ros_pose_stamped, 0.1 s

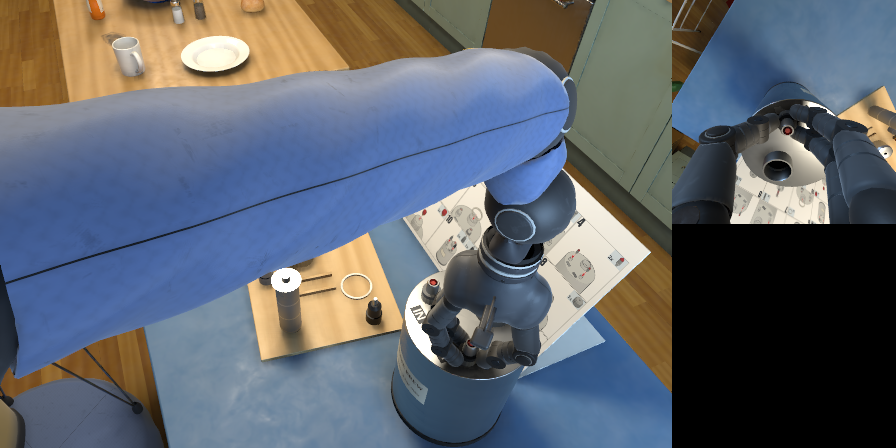R 888 -350 239, 0 0 -100, -78 63 0, 11, tips 0 -17 175, 15 16 177, -15 18 178. Base. Camera 651 -658 845, 13 67 -73, 98 -19 0
pose: {position: {x: 0.8880, y: -0.3503, z: 0.2391}, orientation: {x: -0.433, y: 0.901, z: 0.002, w: 0.000}}
gripper: {position: 0.0114}
thumb: {thumb_x: 0.0000, thumb_y: -0.0167, thumb_z: 0.1753}
index: {index_x: 0.0152, index_y: 0.0164, index_z: 0.1767}
middle: {middle_x: -0.0152, middle_y: 0.0179, middle_z: 0.1777}
base: {forward: 0.0000, left: 0.0000, turn_left: 0.000}

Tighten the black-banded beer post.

pose: {position: {x: 0.8867, y: -0.3508, z: 0.2344}, orientation: {x: -0.299, y: 0.954, z: 0.001, w: -0.001}}
gripper: {position: 0.0000}
thumb: {thumb_x: 0.0000, thumb_y: 0.0133, thumb_z: 0.1591}
index: {index_x: 0.0152, index_y: -0.0054, index_z: 0.1673}
middle: {middle_x: -0.0152, middle_y: -0.0086, middle_z: 0.1655}
base: {forward: 0.0000, left: 0.0001, turn_left: 0.000}
